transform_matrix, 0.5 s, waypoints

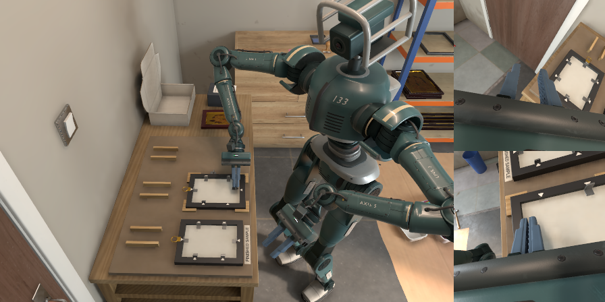R 404 -86 905, 39 68 -62, 87 -50 0, 2. L 495 271 1038, 82 0 -57, 0 -100 1, 30. Base. Camera 832 671 1870, -34 -66 -67, -88 47 -2
right matrix: 0.310 0.866 0.393 0.404 0.534 -0.500 0.682 -0.086 0.787 -0.001 -0.617 0.905; gripper: 0.002
left matrix: 0.574 0.000 0.819 0.495 0.004 -1.000 -0.003 0.271 0.819 0.005 -0.574 1.038; gripper: 0.030
base: 0.000 0.000 0.000

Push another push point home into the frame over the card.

right matrix: 0.328 0.868 0.373 0.396 0.522 -0.496 0.694 -0.082 0.787 -0.033 -0.616 0.891; gripper: 0.000
left matrix: 0.574 0.000 0.819 0.495 0.004 -1.000 -0.003 0.270 0.819 0.005 -0.574 1.038
